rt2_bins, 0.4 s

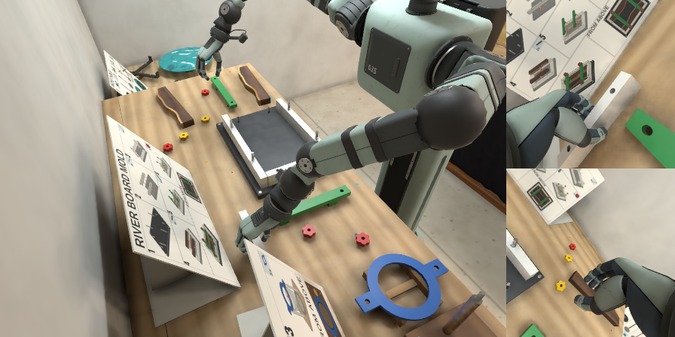R 500 -382 173, 1 1 -100, 99 12 1, 25, tips 13 20 104, 18 58 105, 3 58 105, -11 58 102. L 588 192 30, 0 0 -100, -100 8 0, 30, tips 13 -19 104, 18 -61 105, 3 -62 105, -10 -63 102. Base. Camera 712 605 681, -23 -69 -69, -92 38 -7

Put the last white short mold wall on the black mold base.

0 128 128 128 128 128 128 175 128 128 128 128 128 128 128 128 128 128 128 128 128 128 127 128 128 128 171 127 131 129 128 129 129 128 130 129 128 131 128 128 128 128
